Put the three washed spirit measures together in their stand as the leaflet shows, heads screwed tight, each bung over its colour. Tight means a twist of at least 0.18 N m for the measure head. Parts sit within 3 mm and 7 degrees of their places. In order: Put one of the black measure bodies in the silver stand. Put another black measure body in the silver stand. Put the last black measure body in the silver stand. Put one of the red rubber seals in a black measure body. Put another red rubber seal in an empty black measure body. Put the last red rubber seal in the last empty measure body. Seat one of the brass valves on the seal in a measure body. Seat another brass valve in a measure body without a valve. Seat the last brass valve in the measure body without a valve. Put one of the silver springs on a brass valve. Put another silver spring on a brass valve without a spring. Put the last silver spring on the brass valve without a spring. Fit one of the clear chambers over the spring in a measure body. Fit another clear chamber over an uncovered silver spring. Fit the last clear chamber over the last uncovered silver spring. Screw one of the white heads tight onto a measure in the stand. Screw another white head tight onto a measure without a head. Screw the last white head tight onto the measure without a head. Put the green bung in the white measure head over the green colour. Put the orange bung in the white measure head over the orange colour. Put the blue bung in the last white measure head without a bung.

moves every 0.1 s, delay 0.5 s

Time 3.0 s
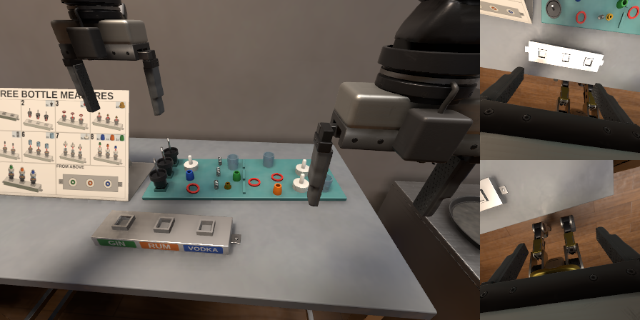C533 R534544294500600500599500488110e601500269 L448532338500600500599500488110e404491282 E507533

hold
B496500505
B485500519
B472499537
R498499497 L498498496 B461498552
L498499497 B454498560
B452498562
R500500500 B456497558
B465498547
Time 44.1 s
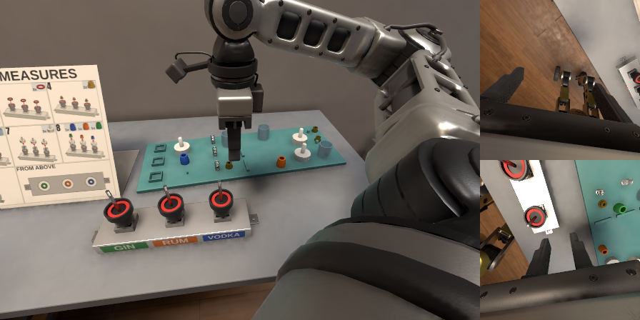C540 R496564334500600499485500599032e565527339 L380529252500600500567500574110e399488184 E453541

R496544510501491500500
R499530503
R500515500
hold
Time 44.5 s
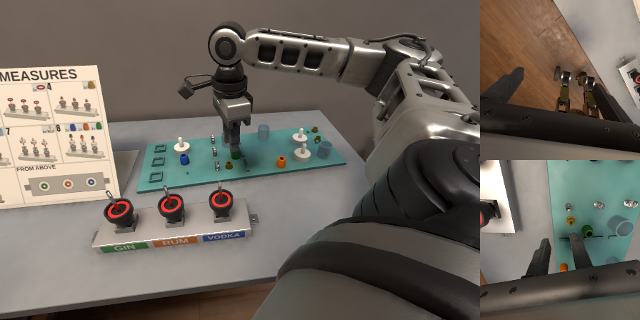C540 R491584355500600499456501590032e562530341 L380529252500600500567500574110e399488184 E453541

hold
R500501500500500500479
hold
hold
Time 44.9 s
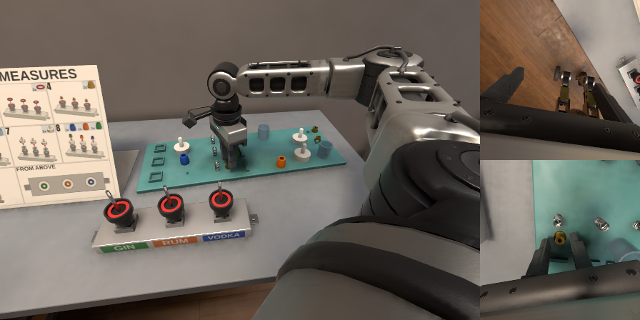C540 R490595357500600500451500587032e560533341 L380529252500600500567500574110e399488184 E453541

hold
R500498500
R499488499
R497474498
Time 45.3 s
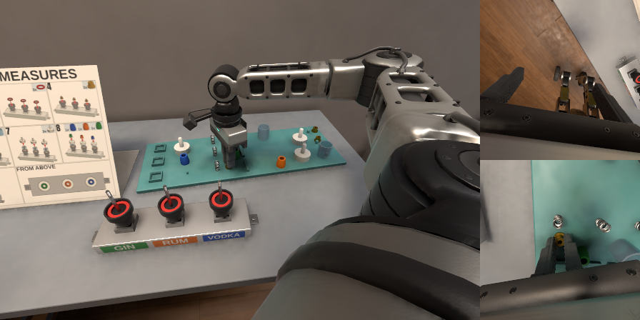C540 R490595357500600500451500587014e560533341 L380529252500600500567500574110e399488184 E453541

R491460491
R482453482
R471459472e473486508
R463469464e463485509
R459475460e458484507
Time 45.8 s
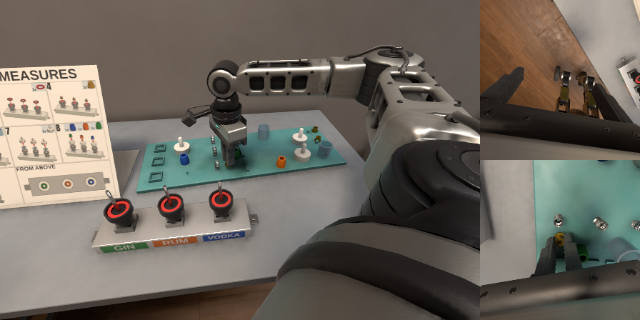C540 R489590356500600500451500587014e560532341 L380529252500600500567500574110e399488184 E453541

R458477459
R458477459
R458478459
R458479459
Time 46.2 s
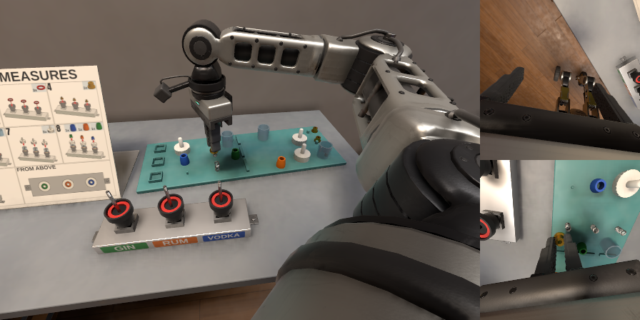C540 R478572345500600500451500587014e549527344 L380530252500600500568500574110e399488184 E453541

R459480460
R464489464e458488488
R471501471e467493489
R482514483
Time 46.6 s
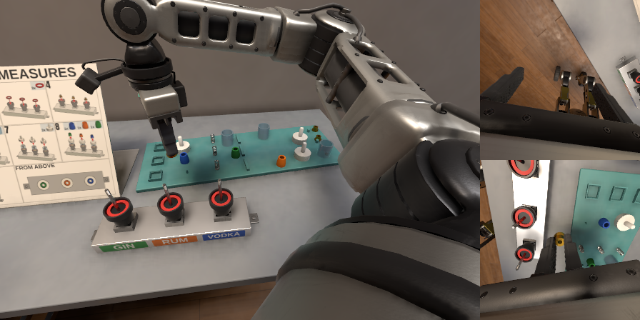C540 R459561327501600500451500587014e527519345 L380528252500600500567500574110e399487184 E453541

R492521492
R498515498
hold
hold
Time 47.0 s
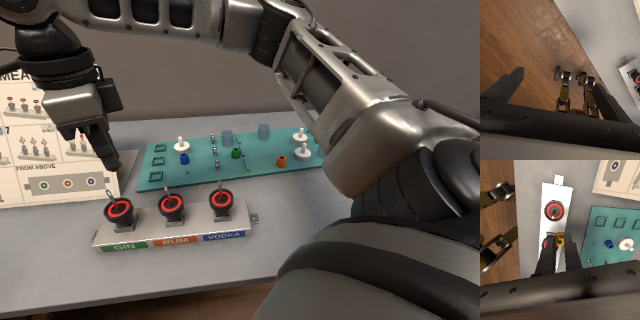C540 R442558310501600500451500587014e508515340 L380529252500600500567500574110e399488184 E453541

hold
R501502501
R501504501
R500507501
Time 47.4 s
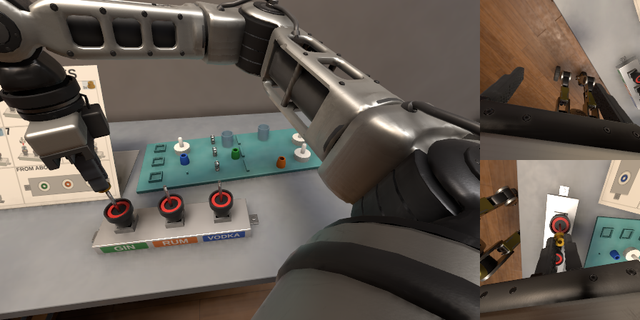C540 R441563309500600500451500587014e506517339 L380529252500600500567500574110e399488184 E453541

R500511500
R500520500
R500527500
R500528500
R500525500500500500510
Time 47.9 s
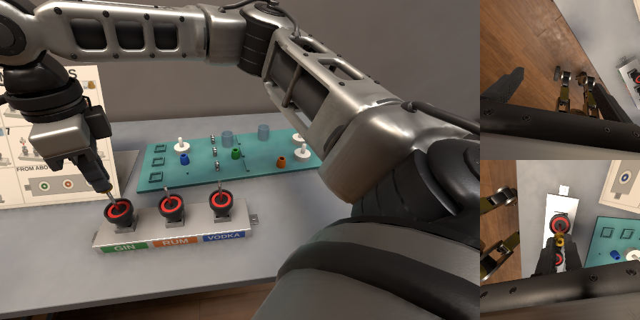C540 R442564309500600500451500587014e506518340 L380529252500600500567500574110e399488184 E453541

R500514500
R500504500
hold
hold
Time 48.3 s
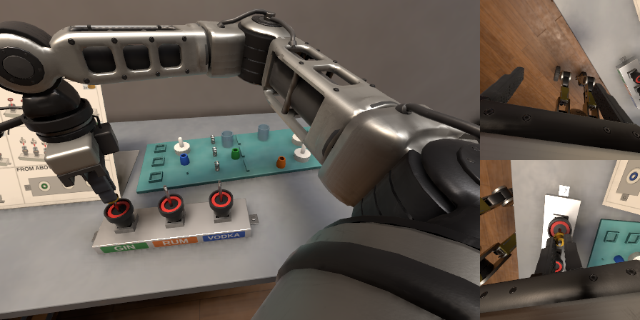C540 R442574309500600500451500587014e506524341 L380529252500600500567500574110e399488184 E453541

hold
R501487501e503489500
R503472502500501500508
R510458508500503500500
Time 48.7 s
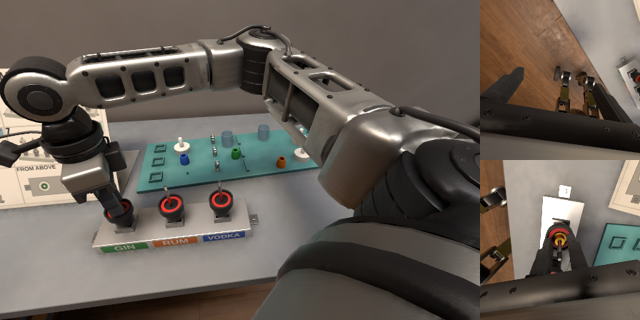C540 R441579309500600500451500587024e506526341 L380529252500600500567500574110e399488184 E453541

R520453516500503500500
R534464527500503500500
R545482535500504500500
R550497539500504500500
R551506539500504500500e559509504
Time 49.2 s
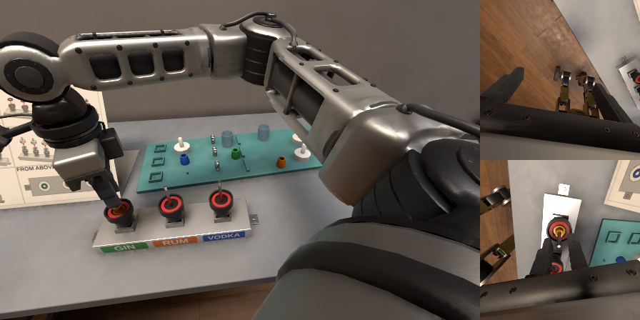C540 R444568311500600500453500588024e509520341 L380529252500600500567500574110e399488184 E453541

R551509539500504499500e558510499
R551509539500504499500e556511494
R551510539500504499500
R550510539501503500500
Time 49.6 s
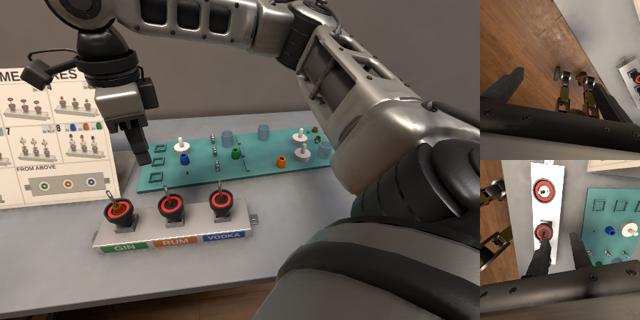C540 R462558325499600500458500591032e529519345 L380529252500600500567500574110e399488184 E453541

R550509540501503500500
R551509540500504499500
R551510539500504499500
R551509539501504499500
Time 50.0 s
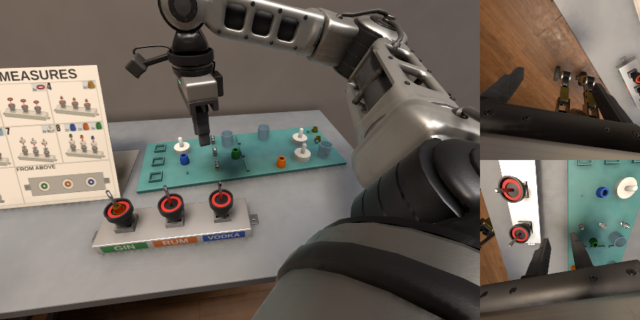C540 R484562342500600499464500593032e555524343 L380529252500600500567500574110e399488184 E453541

R550509539501504500500
R550509539500504500500
R550509540500504499500
R550509540501504499500
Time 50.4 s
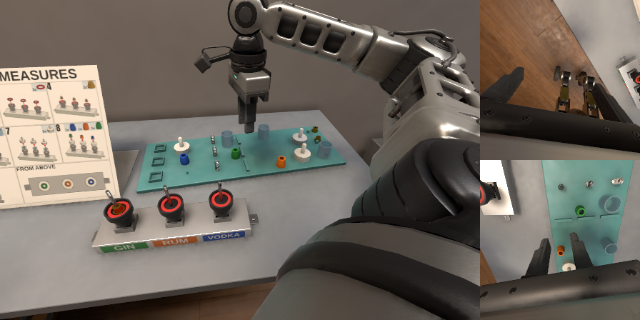C540 R507566360500600500469500595032e572529335 L380529252500600500567500574110e399488184 E453541

R550509540501504500500
R550510540501504500500
R548516539501504500500
R544523535501504500500
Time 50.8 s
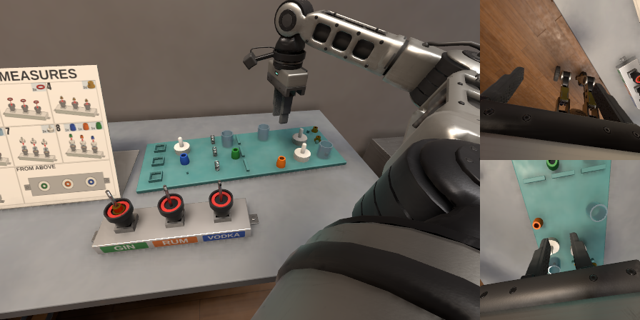C540 R529570377500600499475501597032e581531329 L380529252500600500567500574110e399488184 E453541

R532536526501503499500
R517545516501502499500
R506539508
R500526503
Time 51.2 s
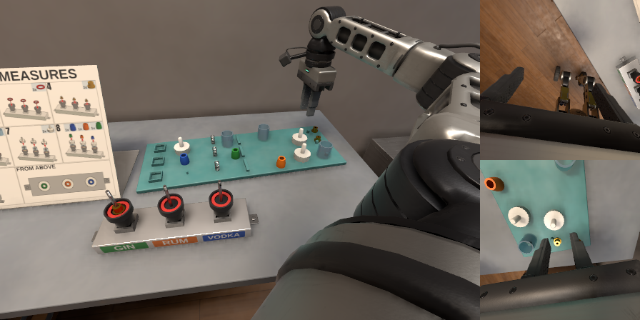C540 R551576394499600499480500598032e581531329 L380529252500600500567500574110e399488184 E453541

R499513501
hold
hold
hold
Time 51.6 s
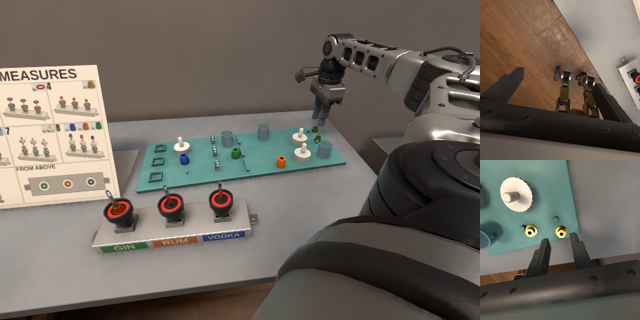C540 R561592402500600500484500599032e578533332 L380529252500600500567500574110e399488184 E453541

R498500499
R497500499
hold
R499500500500501500479
hold
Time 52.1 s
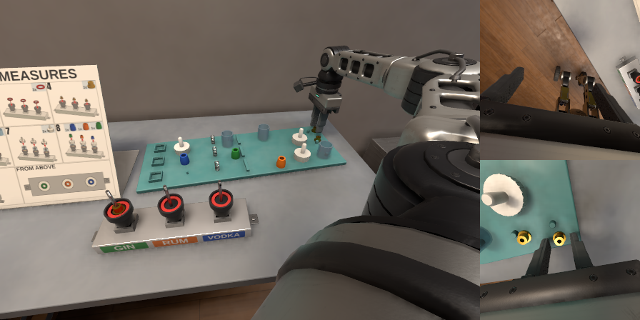C540 R561595402500600500484500599032e577533332 L380529252500600500567500574110e399488184 E453541

hold
hold
R500498500
R500487499
